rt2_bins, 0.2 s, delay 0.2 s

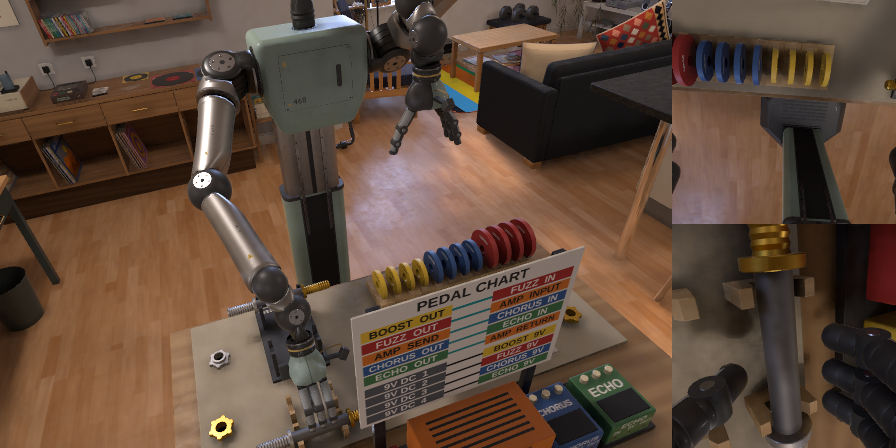R 761 -236 73, 47 1 -88, 88 0 47, 45, tips 0 -32 145, 23 31 147, 0 31 147, -23 31 147. L 461 154 498, 0 0 -100, 0 -100 0, 126, tips 0 76 145, 23 -74 147, 0 -74 147, -23 -74 147. Base. Camera 1326 -310 980, -78 21 -59, 32 95 -8

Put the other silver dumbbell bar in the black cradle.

0 133 128 118 128 128 128 163 128 128 128 128 128 128 128 128 128 128 128 128 128 128 128 128 128 128 0 128 128 128 128 128 128 128 128 128 128 128 128 128 128 128
